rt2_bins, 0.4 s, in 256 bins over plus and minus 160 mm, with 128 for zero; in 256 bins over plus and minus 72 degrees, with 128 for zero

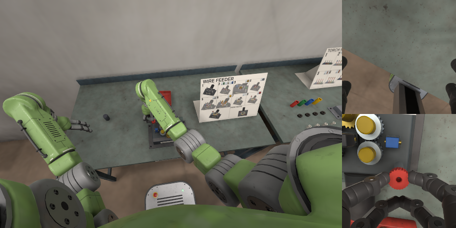R 518 41 127, -1 0 -100, -9 100 0, 19, tips 19 -17 145, 18 17 146, -18 4 146, -18 -4 146. L 418 423 219, 0 0 -100, 49 -87 0, 126, tips 18 74 147, 18 -74 147, -18 -74 147, -18 74 147. Base. Head -8 58. Camera 100 -9 830, 52 -7 -85, -14 -99 0

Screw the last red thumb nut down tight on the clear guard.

0 126 120 128 128 128 71 247 128 128 128 128 128 128 128 128 128 128 128 128 128 128 128 128 128 128 0 128 128 128 128 128 128 128 128 128 128 128 128 128 128 128 128 128
